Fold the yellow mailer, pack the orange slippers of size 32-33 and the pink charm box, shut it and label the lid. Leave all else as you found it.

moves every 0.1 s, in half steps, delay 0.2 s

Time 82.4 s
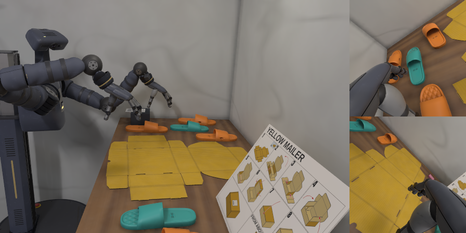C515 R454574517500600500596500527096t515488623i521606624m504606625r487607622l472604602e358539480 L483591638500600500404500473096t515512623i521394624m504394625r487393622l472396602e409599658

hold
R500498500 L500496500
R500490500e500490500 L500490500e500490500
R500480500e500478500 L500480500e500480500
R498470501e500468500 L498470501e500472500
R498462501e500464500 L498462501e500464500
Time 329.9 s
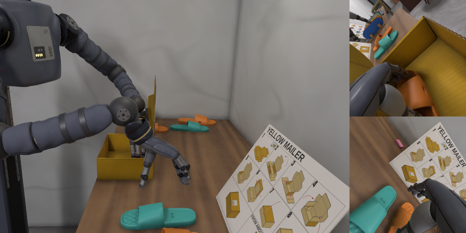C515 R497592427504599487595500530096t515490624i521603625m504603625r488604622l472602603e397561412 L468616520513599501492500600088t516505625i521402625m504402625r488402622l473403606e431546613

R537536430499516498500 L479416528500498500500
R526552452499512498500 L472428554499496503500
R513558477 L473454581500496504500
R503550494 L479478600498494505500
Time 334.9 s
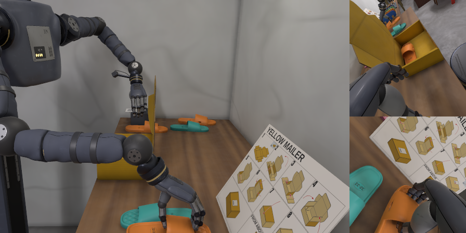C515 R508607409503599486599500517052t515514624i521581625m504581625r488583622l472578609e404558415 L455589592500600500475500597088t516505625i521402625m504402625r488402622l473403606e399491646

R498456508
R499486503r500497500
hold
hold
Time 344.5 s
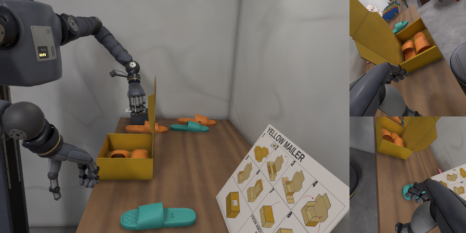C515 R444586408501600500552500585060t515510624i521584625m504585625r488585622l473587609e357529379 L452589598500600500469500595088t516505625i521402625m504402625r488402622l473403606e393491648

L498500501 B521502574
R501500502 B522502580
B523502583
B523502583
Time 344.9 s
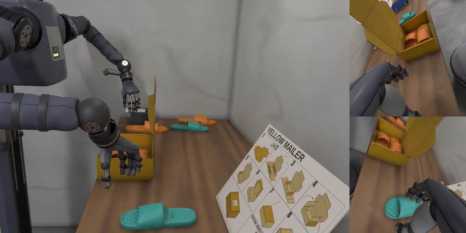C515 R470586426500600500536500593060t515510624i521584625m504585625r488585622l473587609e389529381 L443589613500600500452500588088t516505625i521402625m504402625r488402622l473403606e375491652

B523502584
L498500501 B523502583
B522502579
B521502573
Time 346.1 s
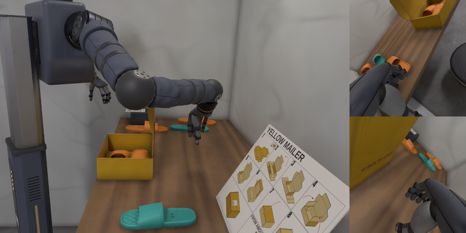C515 R523586504500600500479500598060t515510624i521584625m504585625r488585622l473587609e480529422 L397589646500600500412500547088t516505625i521402625m504402625r488402622l473403606e319491641

hold
hold
L501500502
hold
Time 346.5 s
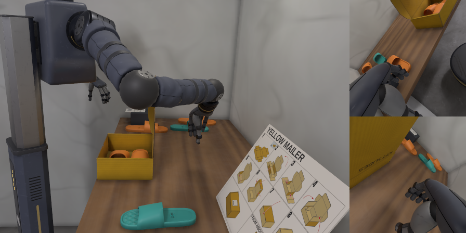C515 R523586505500600500478500598060t515510624i521584625m504585625r488585622l473587609e481529423 L396589646500600500411500546088t516505625i521402625m504402625r488402622l473403606e319491640

hold
hold
R516502496500514500500 B500500500
R535506493500528500500
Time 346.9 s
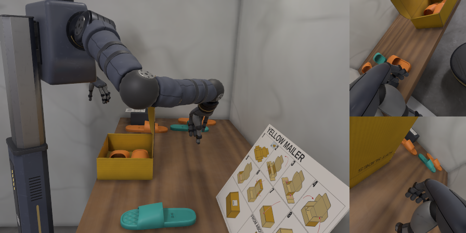C515 R523586505500600500478500598060t515510624i521584625m504585625r488585622l473587609e481529423 L396589646500600500411500546088t516505625i521402625m504402625r488402622l473403606e319491640

R543510491500536500500
R544510490500538500500
R546510489500538500500
R549508489500538500500
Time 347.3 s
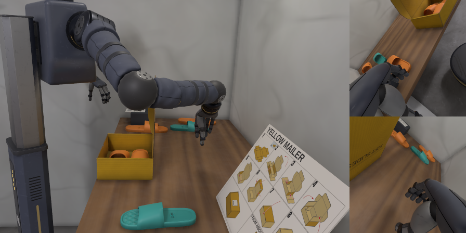C515 R529588504500600500495500600060t515510624i521584625m504585625r488585622l473587609e480529423 L396589646500600500411500546088t516505625i521402625m504402625r488402622l473403606e319491640

R549508489499538498500
R547510490499538498500
R544510492500538500500
R541508492500538500500
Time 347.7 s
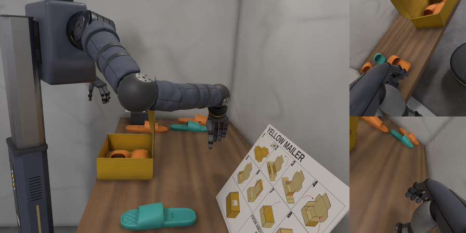C515 R539590501500600500524500597060t515510624i521584625m504585625r488585622l473587609e479531423 L396589646500600500411500546088t516505625i521402625m504402625r488402622l473403606e319491640

R538506491500538500500
R540508490499538498500
R543508491499538498500
R544508492500538500500
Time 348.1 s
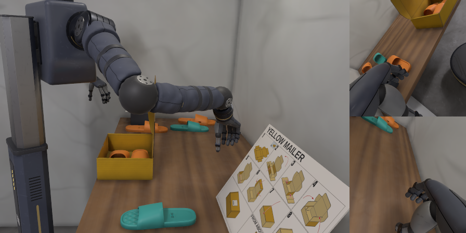C515 R549592499500600500553500585060t515510624i521584625m504585625r488585622l473587609e480533425 L396589646500600500411500546088t516505625i521402625m504402625r488402622l473403606e319491640

R541508492500538500500
R541508492500538500500
R541508492500538500500
R538508491499538498500
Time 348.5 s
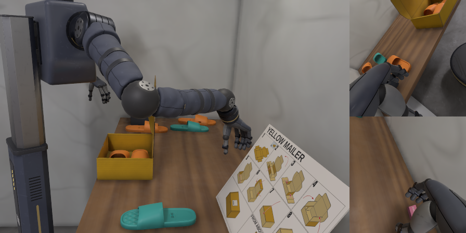C515 R558594497500600500575500566060t515510624i521584625m504585625r488585622l473587609e481538429 L396589646500600500411500546088t516505625i521402625m504402625r488402622l473403606e319491640

R541508492499538498500
R544508490500538500500
R547510490500538500500
R550510491499538498500
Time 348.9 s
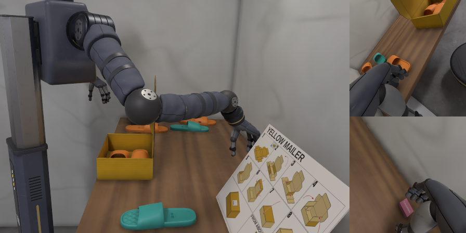C515 R566595495500600500589500545060t515510624i521584625m504585625r488585622l473587609e482542433 L396589646500600500411500546088t516505625i521402625m504402625r488402622l473403606e319491640

R547510490499538498500
R543510491500538500500
R535514493500536500500
R528522494499534498500
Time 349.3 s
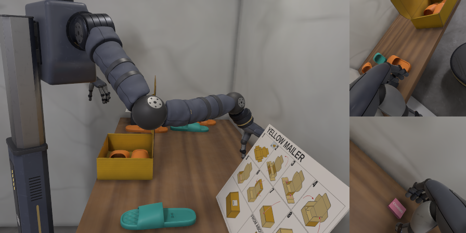C515 R578598492500600500599500515060t515510624i521584625m504585625r488585622l473587609e487549445 L396589646500600500411500546088t516505625i521402625m504402625r488402622l473403606e319491640

R524544494499522498500
R520564496
R512566498500502500500
R504556498
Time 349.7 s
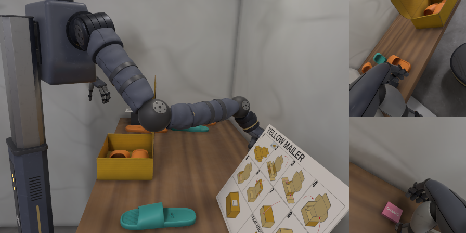C515 R584605491500600500600500494060t515510624i521584625m504585625r488585622l473587609e489553453 L396589646500600500411500546088t516505625i521402625m504402625r488402622l473403606e319491640

R499532498
R497510499
R498500501
hold
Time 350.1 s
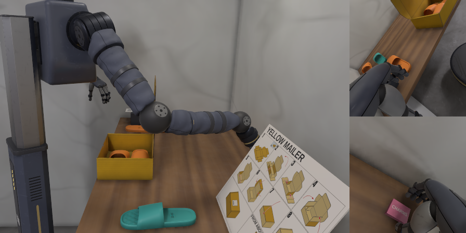C515 R585615490500600500600500494060t515510624i521584625m504585625r488585622l473587609e489555456 L397589646500600500411500546088t516505625i521402625m504402625r488402622l473403606e319491640

R500502500
R503516501500498500500
R504532500
R503536501
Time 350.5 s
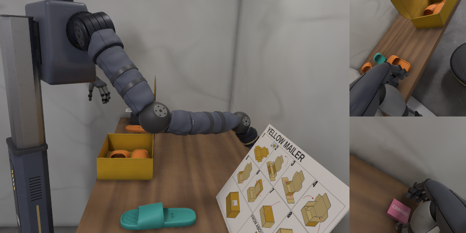C515 R585615491500600500600500494060t515510624i521584625m504585625r488585622l473587609e488555456 L396589646500600500411500546088t516505625i521402625m504402625r488402622l473403606e319491640

R502532499
R500520500
hold
R500500500
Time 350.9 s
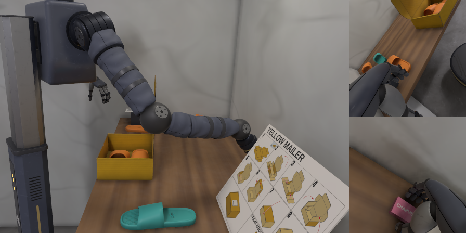C515 R585622490500600500600500495060t515510624i521584625m504585625r488585622l473587609e489557460 L396589646500600500411500546088t516505625i521402625m504402625r488402622l473403606e319491640

Rt500504500i500496500m500496500r500496500l500495500
Rt500512500i500488500m500488500r500488500l500488500
Rt500512500i500488500m500488500r500488500l500488500
Rt500511500i500489500m500489500r500489500l500495500
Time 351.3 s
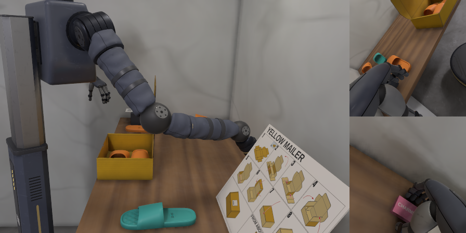C515 R585623491500600500600500495055t515512624i521581625m504582625r488582622l473583609e489557460 L396589646500600500411500546088t516505625i521402625m504402625r488402622l473403606e319491640

Rt500503500i500495500m500495500r500495500l500495500
Rt500500499i500499500m500501500r500499500l500495500
Rt500506498i500498499m500501499r500499500
Rt500511498i500496499m500499499
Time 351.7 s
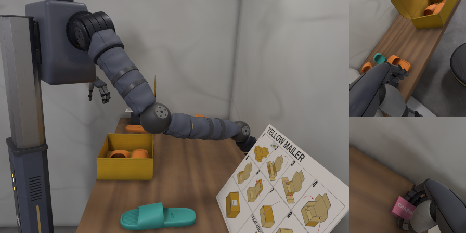C515 R585623491500600500600500495037t515519625i521571626m504571626r488571622l473573609e489557460 L396589646500600500411500546088t516505625i521402625m504402625r488402622l473403606e319491640

R500496500t500512498i500494498m500497499
R500482500i500493499r500498499l500499500
R499464498m500497500r500497499l500498500
R497446499
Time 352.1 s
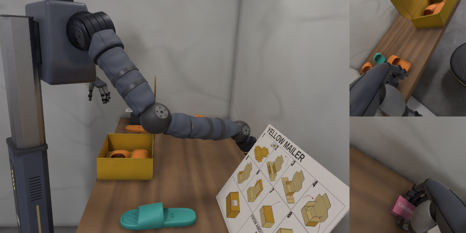C515 R585622491500600500600500495036t515521624i521571625m504572625r488571622l473570609e489557460 L396589646500600500411500546088t516505625i521402625m504402625r488402622l473403606e319491640

R496438500r500498500
R490438503
R486448503
R488470504
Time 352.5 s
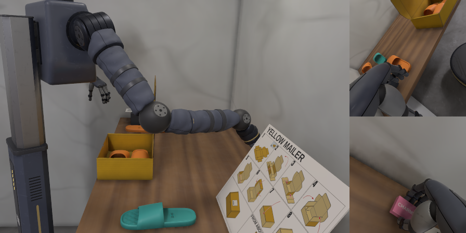C515 R585611491500600500600500495035t515521624i521571626m504572625r487571622l473568609e489555455 L396589646500600500411500546088t516505625i521402625m504402625r488402622l473403606e319491640

R496490502
hold
hold
R480494502500486500500
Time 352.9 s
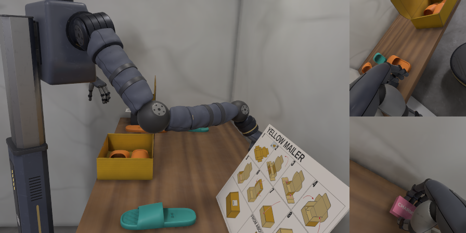C515 R583605491500600500600500495035t515521624i521571626m504572625r487571622l473568609e488554452 L396589646500600500411500546088t516505625i521402625m504402625r488402622l473403606e319491640

R457486505500472500500
R444480505500464500500e477476437
R442480506500462500500
R440482507500462500500
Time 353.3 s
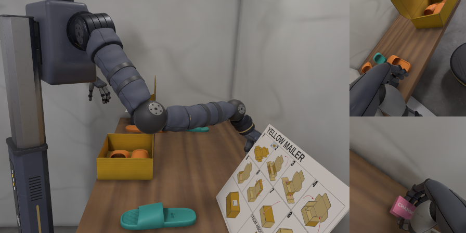C515 R577603492500600500600500508035t515521624i521571626m504572625r487571622l473568609e486553448 L397589646500600500411500546088t516505625i521402625m504402625r488402622l473403606e319491640

R440482507501462502500
R446482504501462502500
R450482504500462500500
R448484505500462500500
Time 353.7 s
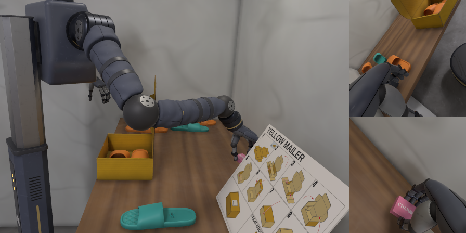C515 R564599494500600500593500536035t515521624i521571626m504572625r487571622l473568609e480546435 L396589646500600500411500546088t516505625i521402625m504402625r488402622l473403606e319491640

R448484505501462502500
R448484505501462502500
R448482505500462500500
R449482507500462500500
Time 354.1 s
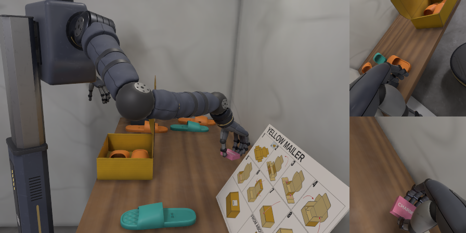C515 R552595495500600500577500564035t515521624i521571626m504572625r487571622l473568609e478534424 L396589646500600500411500546088t516505625i521402625m504402625r488402622l473403606e319491640

R451484506501462502500
R447482506501462502500
R442482506500464500500
R439482506500464500500
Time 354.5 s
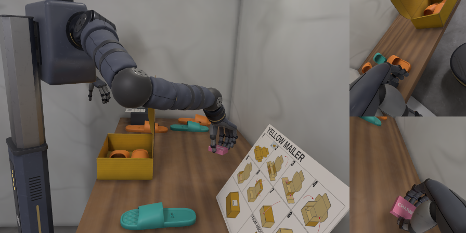C515 R542592496500600500559500581035t515521624i521571626m504572625r487571622l473568609e477527420 L396589646500600500411500546088t516505625i521402625m504402625r488402622l473403606e319491640

R441482505501462502500
R448482505498464501500
R457486505498470501500
R474492503501482502500
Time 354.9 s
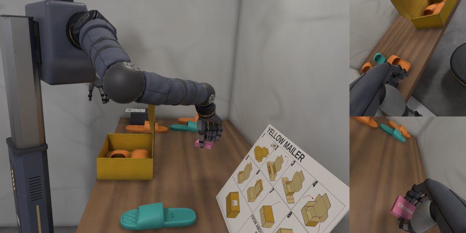C515 R529588498500600500534499594035t515521624i521571626m504572625r487571622l473568609e473524416 L396589646500600500411500546088t516505625i521402625m504402625r488402622l473403606e319491640

R491498500
hold
R500500500
hold
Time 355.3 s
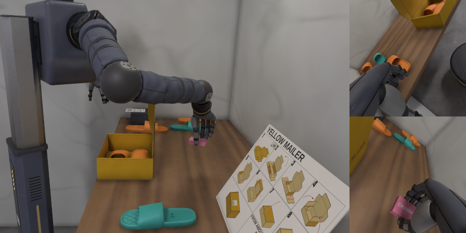C515 R525586499500600500524500597035t515521624i521571626m504572625r487571622l473568609e471523415 L396589646500600500411500546088t516505625i521402625m504402625r488402622l473403606e319491640

B499500494
B498500484
B496500471
R501500497 B495500460
R500500496t499510499m500497499r501497499 L502498499 B493500450
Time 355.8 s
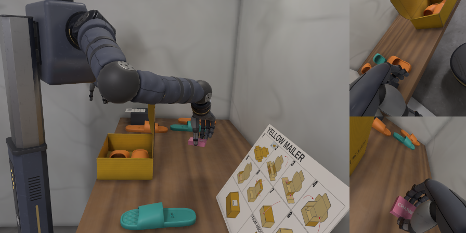C515 R524586496500600500526500597035t515521624i521571626m504572625r487571622l473568609e469523414 L399589646500600500412500548088t516505625i521402625m504402625r488402622l473403606e321491641

B492500442
L502500499 B491501434
B491501428
R499500498 B490501425
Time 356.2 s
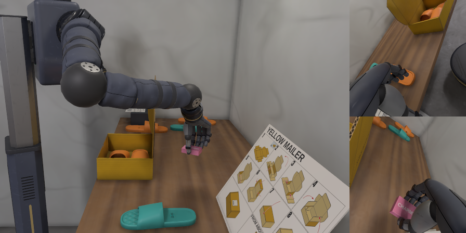C515 R517586475500600500539500592036t515520624i521571626m504571625r488571622l473568609e450523402 L414589642500600500420500560088t516505625i521402625m504402625r488402622l473403606e336491649

B489501423
B489501422
B490501423
Rt500512498i499494499r500499499 B490501426
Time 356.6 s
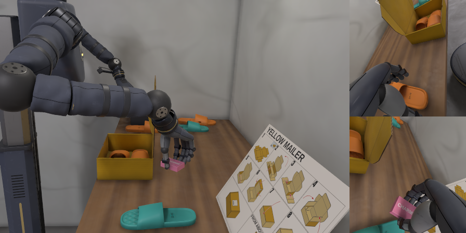C515 R500587446500600501559500581036t515520625i521571626m504571625r488571622l473568609e419524389 L437589631500600500435500576088t516505625i521402625m504402625r488402622l473403606e363492655

B491501430
B492501437
B493501445
R501498502 B493501454
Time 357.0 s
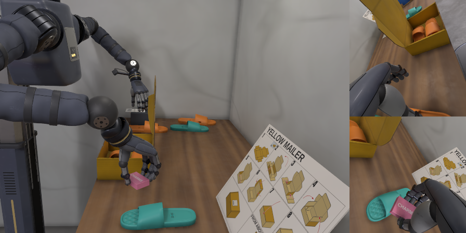C515 R476586421500600501575500566035t515521625i521571626m504571625r488571621l473568609e385524384 L457589615500600500454500589088t516505625i521402625m504402625r488402622l473403606e390492656

L498500501 B495500464
B497500476
R503500501t500511498r500499500 B499500487
R504500503 L501502502 B496500498
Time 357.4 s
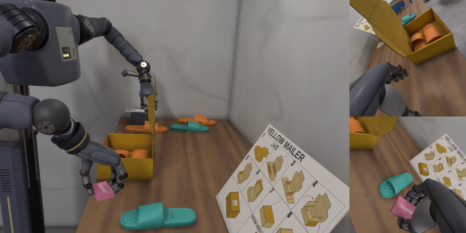C515 R459586408500600501584499554035t515521625i521571626m504571625r488571621l473568609e363524385 L467589603500600500467500595088t516505625i521402625m504402625r488402622l473403606e407491653

R504500503 B485500508
B470500519
B457499528
R486494503499498498500 L486494503 B448498535
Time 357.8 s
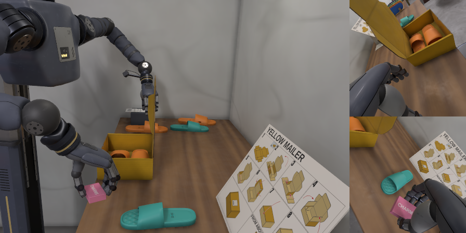C515 R456587407500600501585500553035t515521625i521571626m504571625r488571621l473568609e358523385 L467589602499600500469499595088t516505625i521402625m504402625r488402622l473403606e406491653

R492496502 L490496503 B443498536
B444498534
B450499530
B460499524
